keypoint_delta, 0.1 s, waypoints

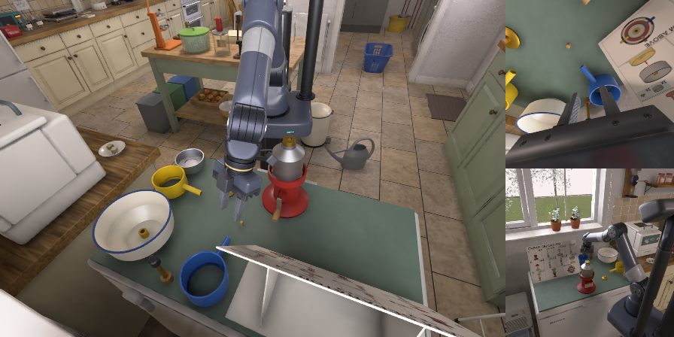R -77 469 344, -24 94 -23, 71 1 -70, 39. Base. Camera 645, -3 69 72, 100 5 0

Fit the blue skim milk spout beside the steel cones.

R473541487502496467510496492 B500500500
